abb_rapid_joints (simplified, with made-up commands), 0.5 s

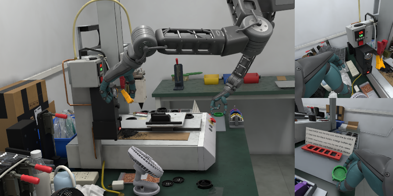R joints 25 39 -87 45 -1 30 79, 368 -289 19, -19 39 -90, 89 46 1, 34, tips 15 13 124, 15 82 126, 6 43 74, -10 40 66. L joints -40 30 63 94 78 -66 -17, 230 690 367, 16 -29 -94, -88 -48 0, 60, tips 15 -9 125, 21 -84 125, 5 -84 125, -13 -85 122. Torso joints 623. Base. Camera -540 1524 629, 60 -76 -24, -79 -61 -7
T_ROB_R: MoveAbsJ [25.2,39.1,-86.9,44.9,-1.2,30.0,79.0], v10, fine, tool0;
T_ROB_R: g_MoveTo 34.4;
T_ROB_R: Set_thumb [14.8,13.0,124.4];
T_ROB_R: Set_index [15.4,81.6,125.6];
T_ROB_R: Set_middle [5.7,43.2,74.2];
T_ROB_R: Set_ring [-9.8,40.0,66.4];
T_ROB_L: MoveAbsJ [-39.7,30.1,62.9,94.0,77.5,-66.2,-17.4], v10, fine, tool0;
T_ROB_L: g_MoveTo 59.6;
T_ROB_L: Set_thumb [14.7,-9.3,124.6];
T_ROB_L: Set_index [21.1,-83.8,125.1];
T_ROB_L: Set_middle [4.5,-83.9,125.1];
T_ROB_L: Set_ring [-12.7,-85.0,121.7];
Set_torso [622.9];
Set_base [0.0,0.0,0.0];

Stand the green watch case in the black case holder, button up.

T_ROB_R: MoveAbsJ [25.7,45.0,-87.2,56.1,-1.6,23.1,79.6], v100, fine, tool0;
T_ROB_R: g_MoveTo 18.2;
T_ROB_R: Set_thumb [15.9,25.1,123.5];
T_ROB_R: Set_index [16.4,68.3,124.7];
T_ROB_R: Set_middle [6.6,43.2,68.6];
T_ROB_R: Set_ring [-9.8,40.1,60.7];
T_ROB_L: MoveAbsJ [-39.7,30.0,62.9,94.1,77.5,-66.1,-17.4], v10, fine, tool0;
T_ROB_L: g_MoveTo 60.0;
T_ROB_L: Set_thumb [15.0,-9.4,124.6];
T_ROB_L: Set_index [21.1,-84.0,125.1];
T_ROB_L: Set_middle [4.5,-84.1,125.1];
T_ROB_L: Set_ring [-12.8,-85.3,121.7];
Set_base [-0.1,0.2,0.0];
